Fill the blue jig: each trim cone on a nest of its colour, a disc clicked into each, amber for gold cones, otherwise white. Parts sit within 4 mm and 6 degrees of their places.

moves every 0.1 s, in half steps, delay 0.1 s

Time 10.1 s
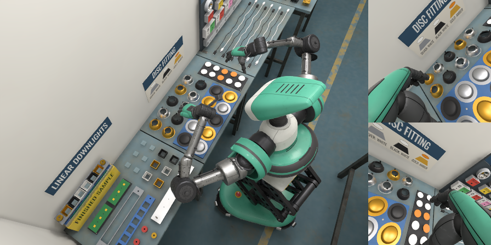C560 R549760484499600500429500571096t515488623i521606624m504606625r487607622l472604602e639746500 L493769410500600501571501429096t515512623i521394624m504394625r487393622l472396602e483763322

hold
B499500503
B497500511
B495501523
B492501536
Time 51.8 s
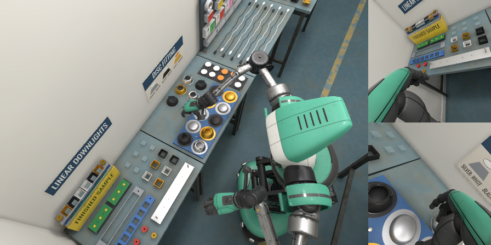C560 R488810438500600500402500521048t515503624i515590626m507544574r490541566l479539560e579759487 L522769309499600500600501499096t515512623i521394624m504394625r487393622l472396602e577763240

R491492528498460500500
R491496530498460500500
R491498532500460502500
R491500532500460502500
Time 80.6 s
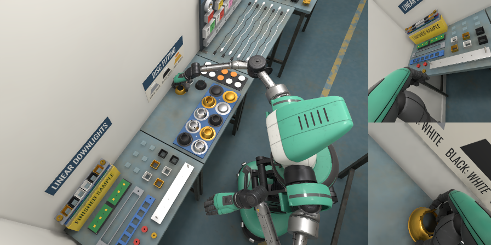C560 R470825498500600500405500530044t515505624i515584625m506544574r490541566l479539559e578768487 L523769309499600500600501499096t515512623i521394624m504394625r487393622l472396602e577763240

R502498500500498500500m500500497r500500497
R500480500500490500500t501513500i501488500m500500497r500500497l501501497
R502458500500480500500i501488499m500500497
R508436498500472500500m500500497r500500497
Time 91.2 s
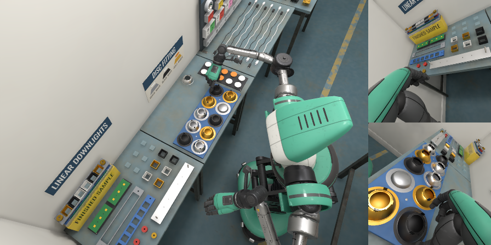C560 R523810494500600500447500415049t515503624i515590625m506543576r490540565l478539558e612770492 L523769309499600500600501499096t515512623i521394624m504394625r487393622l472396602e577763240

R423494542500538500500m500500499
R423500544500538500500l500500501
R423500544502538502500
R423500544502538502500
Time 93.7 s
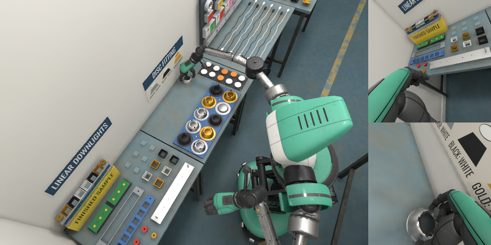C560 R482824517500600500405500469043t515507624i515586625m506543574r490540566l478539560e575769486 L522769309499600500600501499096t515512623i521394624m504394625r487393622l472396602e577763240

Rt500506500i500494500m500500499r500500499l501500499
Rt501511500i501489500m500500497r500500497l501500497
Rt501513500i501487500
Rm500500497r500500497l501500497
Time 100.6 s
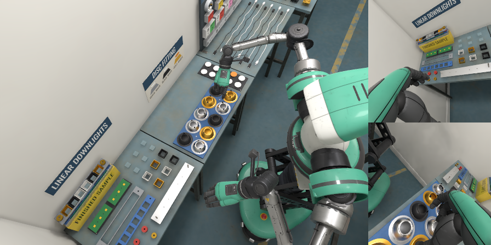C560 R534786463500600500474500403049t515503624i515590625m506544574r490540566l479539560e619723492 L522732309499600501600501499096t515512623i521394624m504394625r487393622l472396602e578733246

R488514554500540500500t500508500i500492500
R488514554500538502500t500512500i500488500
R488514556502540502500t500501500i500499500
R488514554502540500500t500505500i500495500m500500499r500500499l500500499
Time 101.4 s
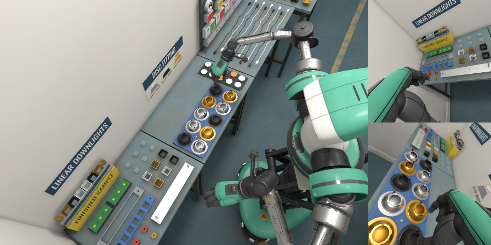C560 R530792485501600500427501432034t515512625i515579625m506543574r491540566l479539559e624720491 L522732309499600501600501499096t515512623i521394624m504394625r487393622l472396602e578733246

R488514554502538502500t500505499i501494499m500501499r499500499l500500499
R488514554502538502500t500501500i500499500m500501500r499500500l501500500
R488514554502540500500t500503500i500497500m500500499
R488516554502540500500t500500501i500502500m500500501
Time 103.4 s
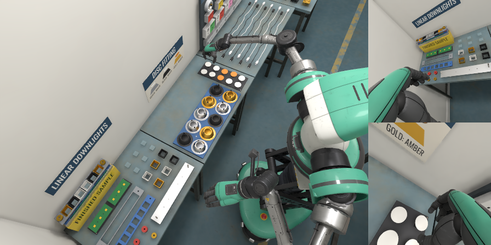C560 R517809542501600499421501562030t515516625i515577625m506544575r490540566l479539560e608732491 L522732309499600501600501499096t515512623i521394624m504394625r487393622l472396602e578733246

R495550522502514500500
R498550508
R500532502
hold
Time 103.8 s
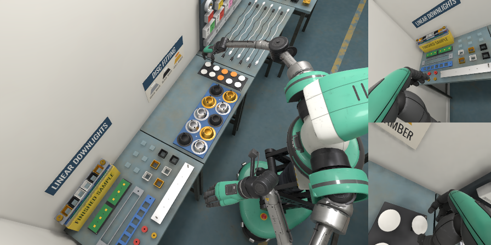C560 R516818547501600500429501571030t515516625i515577625m506544575r490540566l479539560e601740489 L522732309499600501600501499096t515512623i521394624m504394625r487393622l472396602e578733246

hold
hold
R500510498502502502500
R500522498502504504500
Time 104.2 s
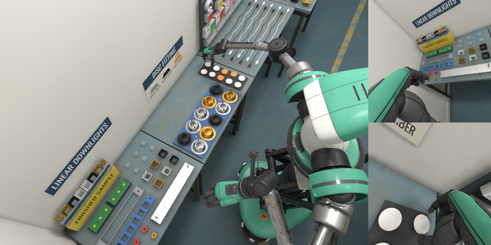C560 R516820547500600500429500571030t515516625i515577625m506544575r490540566l479539560e600741489 L523732309499600501600501499096t515512623i521394624m504394625r487393622l472396602e578733246

R500524498502502504500
R500514498
R500506498
hold
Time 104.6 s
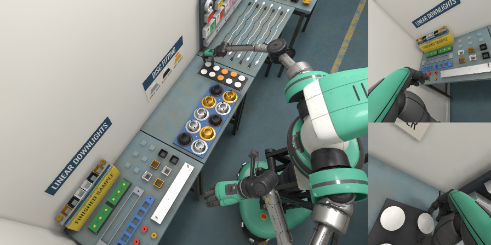C560 R516824547498600501430498572030t515516625i515577625m506544575r490540566l479539560e600742488 L522732309499600501600501499096t515512623i521394624m504394625r487393622l472396602e578733246

hold
Rt500503500i500498500
Rt500506500i500496500
Ri500496500
Rt500505500i500496500
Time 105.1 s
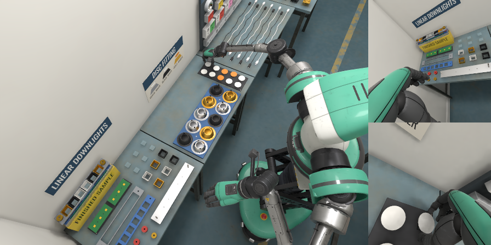C560 R516824547498600501430498572025t515519625i515575625m506544575r490540566l479539560e600742488 L522732309499600501600501499096t515512623i521394624m504394625r487393622l472396602e578733246

Rt500501500i500499500
Rt500501500i500498500m500500499r500500499l500500499
R500496500m500500498r500500498l500500498
R500478500500498500500t500503500m500500497
R500456496500494500500t500503499i500497499r500500498
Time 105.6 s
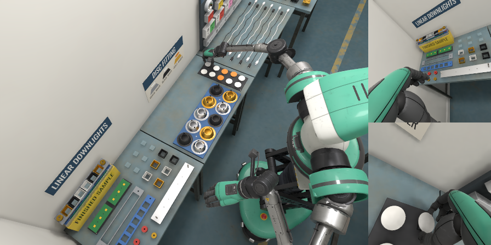C560 R516824547498600501430498572024t515520625i515574625m506544574r491540565l479539559e600742488 L522732309499600501600501499096t515512623i521394624m504394625r487393622l472396602e578733246

R499436480500492500500l500500499
R495432454498490500500i500497500
R492452424498488500500
R491482400500486498500
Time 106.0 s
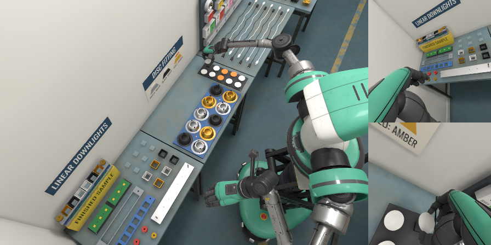C560 R515813543498600501427498568023t515521624i515574625m506544572r491540564l479539557e606735491 L522732309499600501600501499096t515512623i521394624m504394625r487393622l472396602e578733246

R489500388500486498500
R488502386498488498500
R488500386498488500500
R488500386498486500500
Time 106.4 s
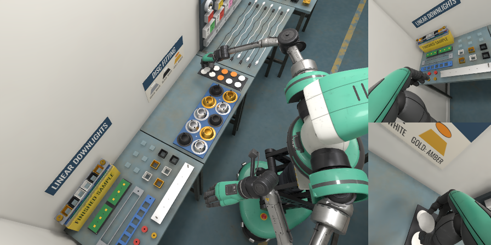C560 R513810521499600502421498561023t515521624i515574626m506544571r491540564l479539557e611729492 L522732309499600501600501499096t515512623i521394624m504394625r487393622l472396602e578733246

R487500388498486500500
R487500388498488498500
R488500386500488498500
R488500386500486500500
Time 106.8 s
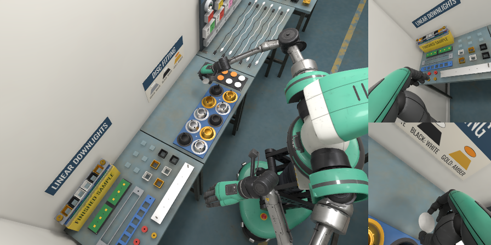C560 R511810497499600501415499553023t515521624i515574626m506544571r491540564l479539557e611730492 L523732309499600501600501499096t515512623i521394624m504394625r487393622l472396602e578733246

R487500388500486500500
R489500388498488498500
R487500388498488498500e464530491
R487500388498486500500e462530489
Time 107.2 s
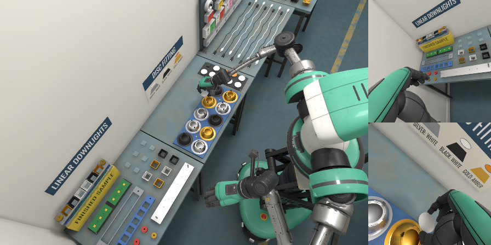C560 R508810474499600501411499545023t515521624i515574626m506544571r491540564l479539557e607734491 L523732309499600501600501499096t515512623i521394624m504394625r487393622l472396602e578733246

R487498388500486500500e456534485
R489500388500488498500e453538481
R488500386500488500500
R487500388500486500500
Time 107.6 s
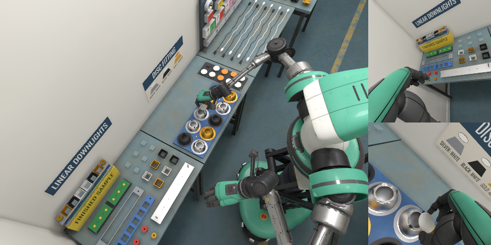C560 R505810450500600501407500537023t515521624i515574626m506544571r491540564l479539557e598741488 L522732309499600501600501499096t515512623i521394624m504394625r487393622l472396602e578733246

R487500388498486500500
R487500388498488500500
R487500388500488500500
R487500388500486500500e438536448
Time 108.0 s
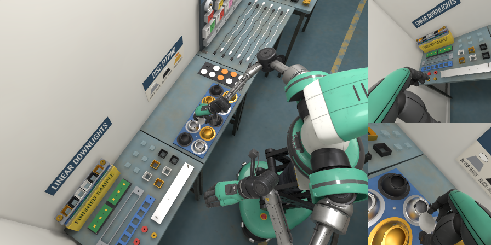C560 R503810427500600500404500528023t515521624i515574626m506544571r491540564l479539557e587751481 L522732309499600500600501499096t515512623i521394624m504394625r487393622l472396602e578733246

R487500388500486500500e438530444
R489500394500488500500
R492510420500492500500
R495522452500496500500
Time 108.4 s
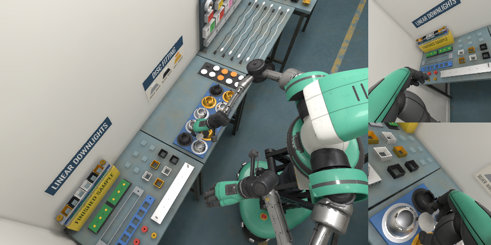C560 R500810404500600500402500519023t515521624i515574626m506544571r491540564l479539557e574758469 L522732309499600501600501499096t515512623i521394624m504394625r487393622l472396602e578733246

R499518480
R500506494
hold
hold
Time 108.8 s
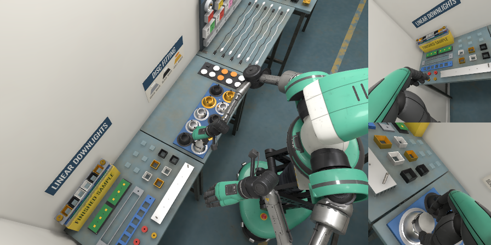C560 R499813397500600501402500518023t515521624i515574626m506544571r491540564l479539557e571761465 L522732309499600501600501499096t515512623i521394624m504394625r487393622l472396602e578733246

R502504500
R504510500500500502500
R504512500
R502510500500500502500t500502500i500498500
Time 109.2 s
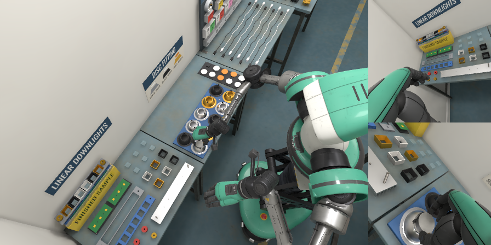C560 R500814397500600501402500518023t515521624i515574626m506544571r491540564l479539557e572761465 L522732309499600501600501499096t515512623i521394624m504394625r487393622l472396602e578733246

R500506500t500501500i500499500
Rt500499500i500501500
Rt500498500i500501500
Rt500498500i500502500
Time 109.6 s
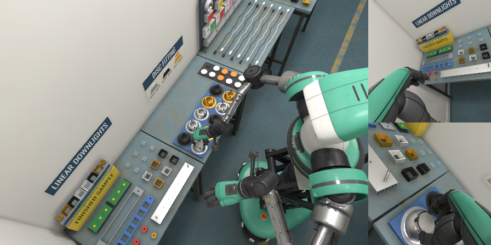C560 R500816397499600501402499518024t515521624i515574626m506544571r491540564l479539557e572762465 L522732309499600501600501499096t515512623i521394624m504394625r487393622l472396602e578733246

Rt500497500i500503500
hold
hold
Rt500499500m500500501r500500501l500500501
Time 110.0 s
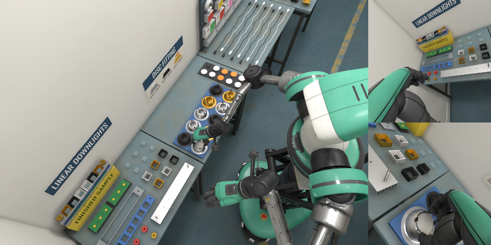C560 R500816397499600501402499518028t515517624i515578626m506544571r491540564l479539557e572762465 L522732309499600501600501499096t515512623i521394624m504394625r487393622l472396602e578733246

Rt500499500m500500502r500500502l500500502
hold
Rm500500502
Ri500499500
hold
R498494500
R494490500500500498500t500503500i500497500
Rt500508500i500491500
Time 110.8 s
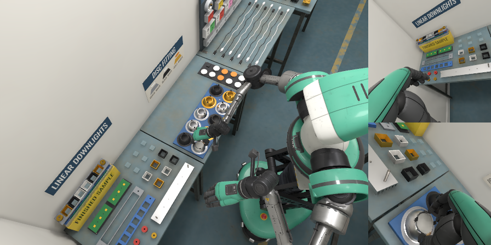C560 R500816397499600501402499518029t515517624i515577626m506544574r491540566l479539559e572762465 L522732309499600501600501499096t515512623i521394624m504394625r487393622l472396602e578733246

R498496500500500498500t500512500i500487500
Rt500511500i500487500
Rt500509500i500493499
Rt500503500i500496499
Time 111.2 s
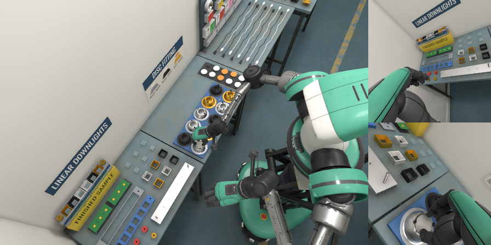C560 R499815397500600500402500517013t515527624i515565626m506544574r491540566l479539559e571761464 L522732309499600501600501499096t515512623i521394624m504394625r487393622l472396602e578733246

hold
Ri500496499m500500499r499500499l500500499
Rt500501500i500499500m500499500r499500501l500500501
Rt500502500i500499500m500500499r499500500l501500500
R500500500t500503499m500500498r500501499l500500499
R500504500t500502500m500501500r501500500l501500500
R500510500t500501500i500501500m500500501r500500501
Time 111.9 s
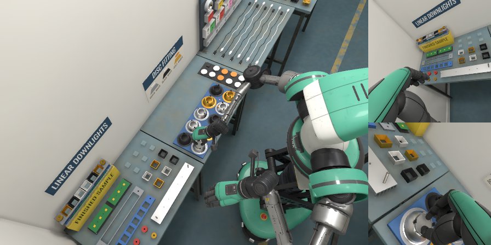C560 R499815397500600501402500517005t515532624i516560625m506544573r490540565l479539559e571761464 L522732309499600501600501499096t515512623i521394624m504394625r487393622l472396602e578733246

R500514500t500499501r500500501l500500501
R502520500
R502526500
R502532502i500501501
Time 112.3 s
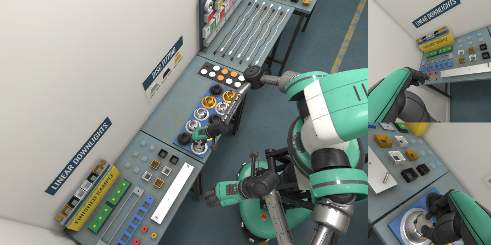C560 R499815397500600500402500517004t514533624i516561625m506544574r490540566l479539560e572762464 L523732309499600501600501499096t515512623i521394624m504394625r487393622l472396602e578733246

R502536502
R504536502i499502501
Rt502498500
Ri499503501
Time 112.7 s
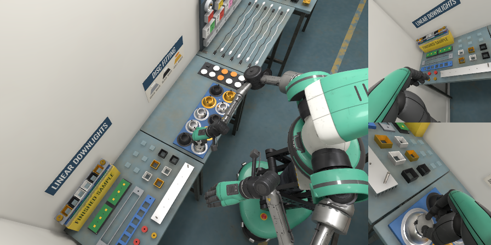C560 R499816397499600500402499517004t514533624i516560625m506544574r490540566l478539560e572762464 L523732309499600501600501499096t515512623i521394624m504394625r487393622l472396602e578733246

Rt502498501
Ri499504501
R504530502t503499501i499505501
R502508504
R502484504t503495501i499508501
R500462506500504498500t503488501i499514501e494480506
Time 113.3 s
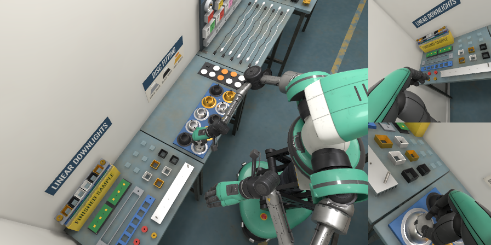C560 R499816397500600500402500517004t515533624i516561625m506544574r490540566l478539560e572762464 L523732309499600501600501499096t515512623i521394624m504394625r487393622l472396602e578733246

R500450514500506500500t499486500i499515500
R505460546500512500500t498488499i500511499
R510476580500516500500i500505499
R509490602500518500500t499497500
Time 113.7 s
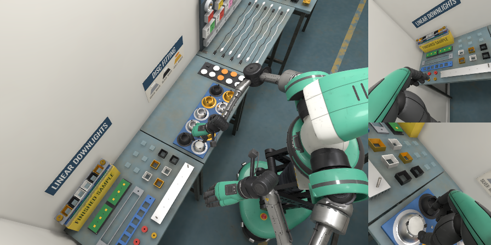C560 R499808401500600500402500522026t516519625i515577626m506544574r490540566l478539560e572758467 L522732309499600501600501499096t515512623i521394624m504394625r487393622l472396602e578733246

R507500610500518500500
R507502612500518500500i500499500
R509502610500518500500e551462546
R509502608500518500500e549460540
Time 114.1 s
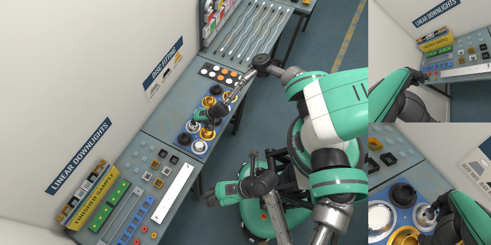C560 R501807423500600500406500534030t515516625i515578625m506544574r490540566l478539560e583753478 L522732309499600501600501499096t515512623i521394624m504394625r487393622l472396602e578733246

R509502608500518500500e547462533
R509502610502518500500
R509504612502518498500
R507502610500518500500
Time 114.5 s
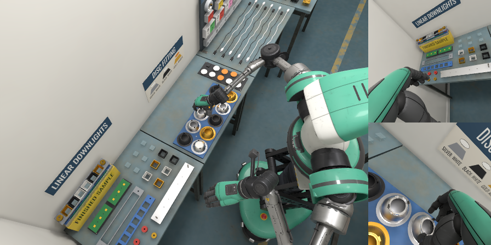C560 R503807446500600500411500546029t515516625i515577625m506544574r490540566l478539560e593745485 L523732309499600501600501499096t515512623i521394624m504394625r487393622l472396602e579733246

R509504608500518500500
R509504610500518500500
R507502612500518500500
R509502610500518500500
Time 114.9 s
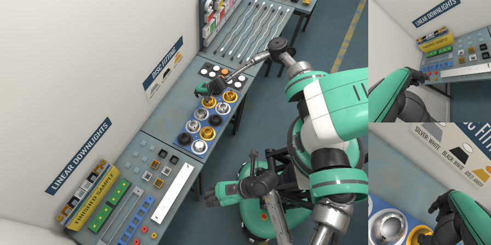C560 R504808469500600500418500557029t515516625i515577625m506544574r490540566l478539560e601739489 L522732309499600501600501499096t515512623i521394624m504394625r487393622l472396602e579733246

R509502610502518500500
R509502610502518500500
R509502608500518500500
R509502608500518500500
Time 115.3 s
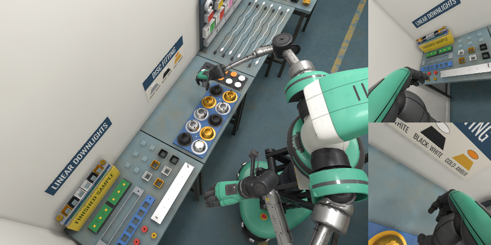C560 R506809492501600500426500567029t515516625i515577625m506544574r490540566l478539560e605735490 L522732309499600501600501499096t515512623i521394624m504394625r487393622l472396602e579733246

R507502610500518500500
R507502610502518500500
R507504608502518500500
R507520596502516500500
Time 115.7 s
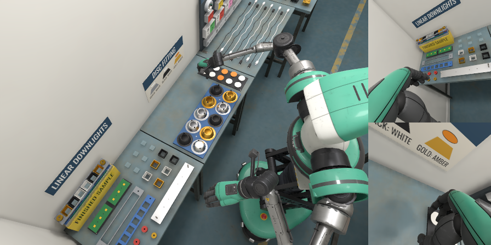C560 R508809515501600499435501576029t515516625i515577625m506544574r490540566l478539560e605735491 L523732309499600501600501499096t515512623i521394624m504394625r487393622l472396602e579733246

R506536580500512502500
R505548548
R501548518502502500500
R500532498e488508496
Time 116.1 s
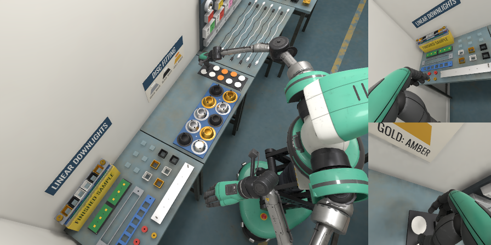C560 R509816532500600499442501582029t515516625i515577625m506544574r490540566l478539560e601740489 L522732309499600501600501499096t515512623i521394624m504394625r487393622l472396602e579733246

hold
hold
hold
R500512500502502502500
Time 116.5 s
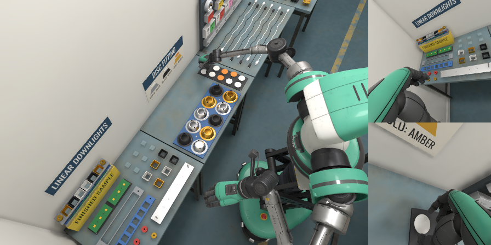C560 R509820531501600500442500582029t515516625i515577625m506544574r490540566l478539560e600741488 L522732309499600501600501499096t515512623i521394624m504394625r487393622l472396602e578733246

R498522498502504504500
R500522498502504504500
R500514500
hold
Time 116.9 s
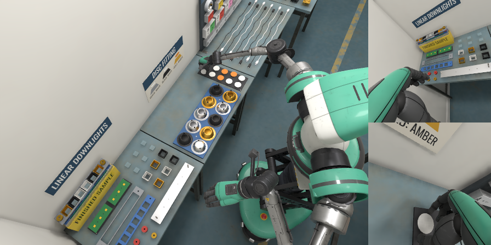C560 R509823531499600501444498583029t515516625i515577625m506544574r490540566l478539560e599742488 L522732309499600501600501499096t515512623i521394624m504394625r487393622l472396602e579733246

hold
hold
Rt500506500i500495500
hold
Ri500495500
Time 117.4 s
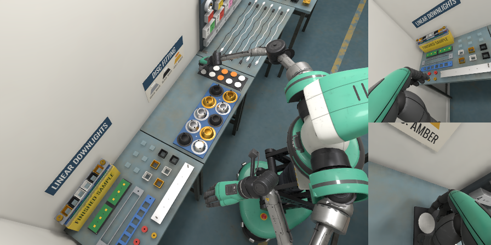C560 R509824531498600501444498583028t515517625i515576625m506544574r490540566l478539560e599743488 L522732309499600501600501499096t515512623i521394624m504394625r487393622l472396602e578733246

Rt500501500i500499500
Rt500502500i500498500m500500499r500500499l501500499
Rt500503499i500497499m500500498r500500498
R500488500500498500500l500500498
R500468500500496500500
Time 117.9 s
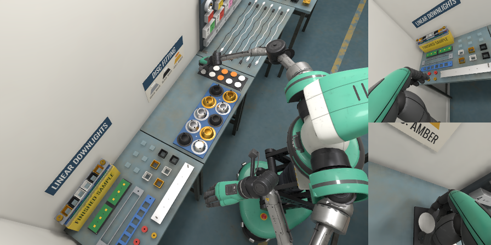C560 R509824531498600501444498583023t515520625i515574625m506544573r490540565l479539559e599743488 L522732309499600501600501499096t515512623i521394624m504394625r487393622l472396602e578733246

R498446490500492500500m500500499l500500499
R495430470500488498500r500500499
R488440440500486498500
R479468411500486498500
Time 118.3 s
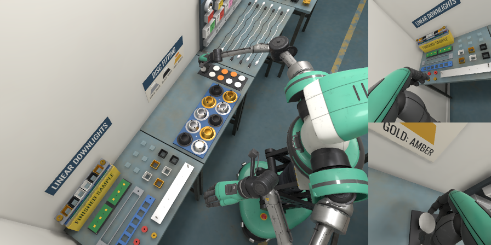C560 R508814529499600501440498580023t515521624i515573625m506544572r490540564l479539558e602738490 L522732309499600501600501499096t515512623i521394624m504394625r487393622l472396602e578733246

R475492395498486500500
R473500391498484500500
R473502391500484498500
R473500389500484498500
